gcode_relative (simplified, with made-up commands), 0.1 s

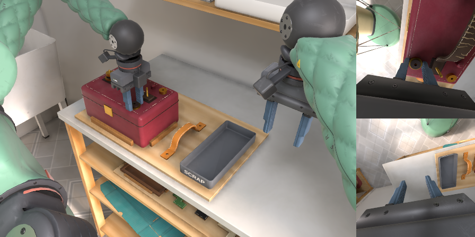R 503 -381 312, 0 0 -100, -16 99 0, 50. L 467 76 150, 0 0 -100, 99 16 0, 34. Camera 61 -595 708, 51 59 -63, 75 -66 -1

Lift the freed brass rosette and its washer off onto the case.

T1 G91 G1 X0.1 Y0.0 Z0.0
T2 G91 G1 X-0.4 Y0.2 Z0.1 A-0.2 B-0.1 C0.0 S43.7
